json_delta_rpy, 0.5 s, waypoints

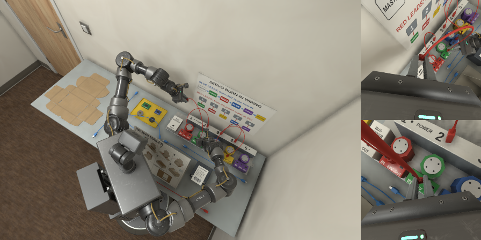R 567 102 81, 14 55 -82, 97 -24 0, 14. L 536 312 337, 57 -19 -80, -51 -84 -17, 14. Base. Camera 96 -287 1404, 27 39 -88, 88 -47 6

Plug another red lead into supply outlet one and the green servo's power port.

{"right": {"position": {"x": 0.4, "y": 0.2, "z": 0.2}, "rotation": {"roll": 0.0, "pitch": 0.1, "yaw": 0.0}, "grip": 0.00}, "left": {"position": {"x": 26.9, "y": 19.8, "z": -143.6}, "rotation": {"roll": -7.8, "pitch": 5.3, "yaw": 16.4}, "grip": 0.00}}
